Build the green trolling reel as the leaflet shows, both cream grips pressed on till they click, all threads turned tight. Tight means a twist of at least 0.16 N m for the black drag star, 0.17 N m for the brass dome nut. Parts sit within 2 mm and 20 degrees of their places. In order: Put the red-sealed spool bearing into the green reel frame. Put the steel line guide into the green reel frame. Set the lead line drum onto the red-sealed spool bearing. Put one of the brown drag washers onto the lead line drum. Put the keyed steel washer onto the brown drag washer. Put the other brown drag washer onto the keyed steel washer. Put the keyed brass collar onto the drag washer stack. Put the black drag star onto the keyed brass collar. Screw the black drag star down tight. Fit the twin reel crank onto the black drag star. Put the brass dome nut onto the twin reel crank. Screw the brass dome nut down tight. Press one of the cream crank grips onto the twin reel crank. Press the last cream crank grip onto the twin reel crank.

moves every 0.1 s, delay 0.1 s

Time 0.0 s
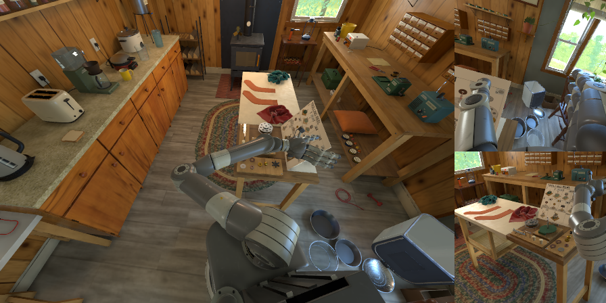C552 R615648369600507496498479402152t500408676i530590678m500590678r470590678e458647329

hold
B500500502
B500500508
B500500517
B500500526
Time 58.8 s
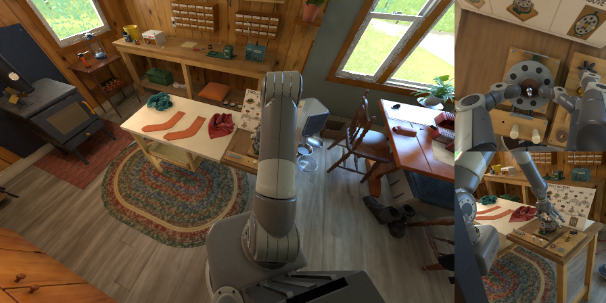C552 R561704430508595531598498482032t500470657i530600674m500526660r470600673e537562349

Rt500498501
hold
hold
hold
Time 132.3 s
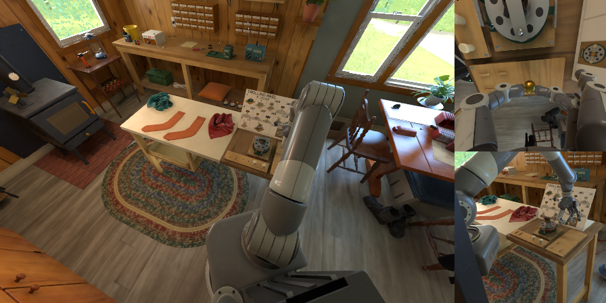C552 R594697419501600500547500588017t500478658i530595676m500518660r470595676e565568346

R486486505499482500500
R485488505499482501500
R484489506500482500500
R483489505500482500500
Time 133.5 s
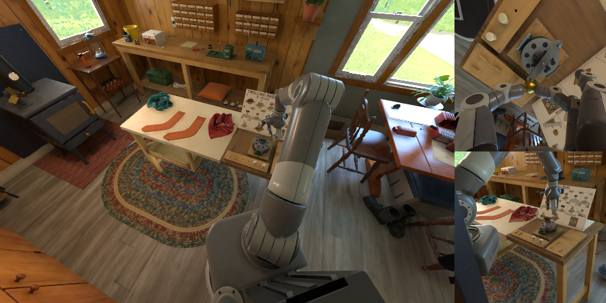C552 R571685427500600500465500594017t500478658i530595676m500518660r470595676e560562344

R483499505500482500500
R483501505500482500500
R485504505500482500500
R488508504500483500500
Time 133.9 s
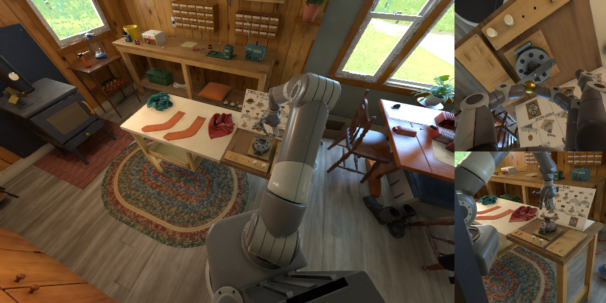C552 R564685429500600501440500580017t500478658i530595676m500518660r470595676e558563345

R491509503500487500500
R496510501500491500500
R499507500500495500500
R500503500
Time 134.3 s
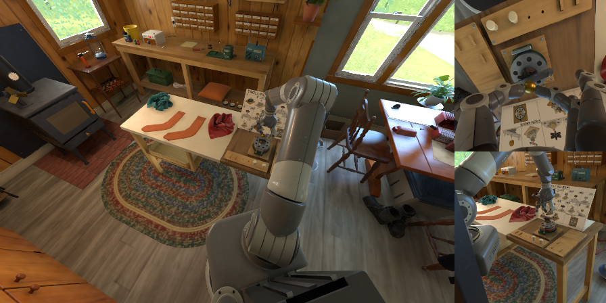C552 R561689430500600500427500568017t500478658i530595676m500518660r470595676e559566347

hold
hold
hold
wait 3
R501503499
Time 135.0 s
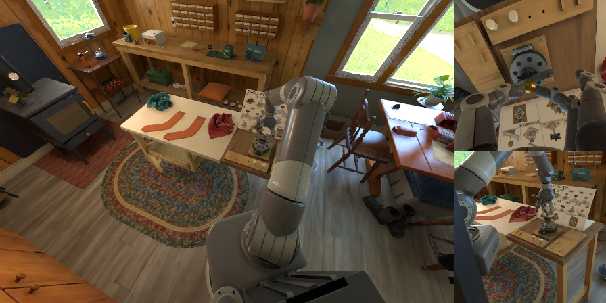C552 R560689430500600500426500568017t500478658i530595676m500518660r470595676e559566347

R501507499499499501500
R501508499
R500506500500500500500
R499503500
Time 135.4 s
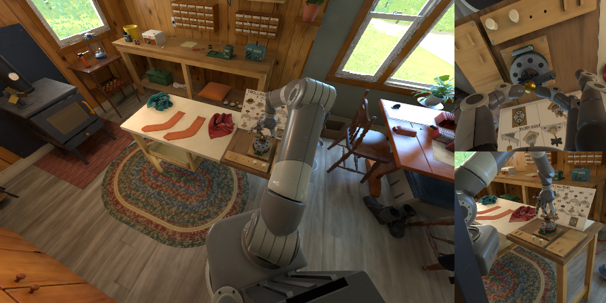C552 R561692430500600499426500567016t500478658i530595676m500518660r470595676e559568348

Rt500505498i500499500m500492496
hold
hold
R500500500500516500500
R500500500500532500500
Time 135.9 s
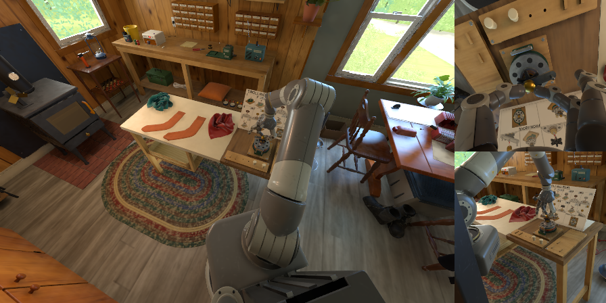C552 R561693430500600500426500567014t500479657i530594677m500516660r470595676e559568348

R500500500500543500500
R500500500500549500500
R500500500500552500500
R500500499500552500500e487498502
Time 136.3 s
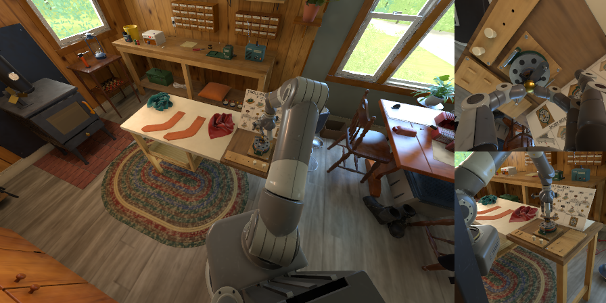C552 R561693430499600500478500598014t500479657i530594676m500516660r470595676e554567349

R500500499500551500500
R500500500500552500500
R499500500500552500500
R499500500500550500500
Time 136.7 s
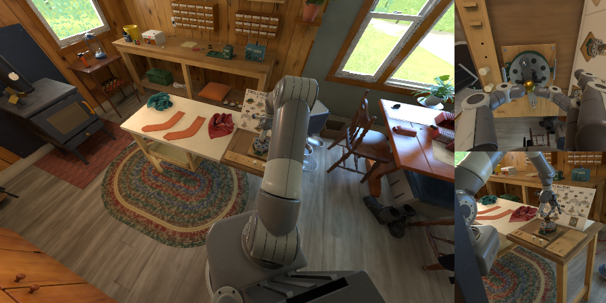C552 R561692430499600500556500583014t500479657i530594676m500516660r470595676e547566351

R499500500500545500500
R499500500500536500500
R499500500500521500500
hold
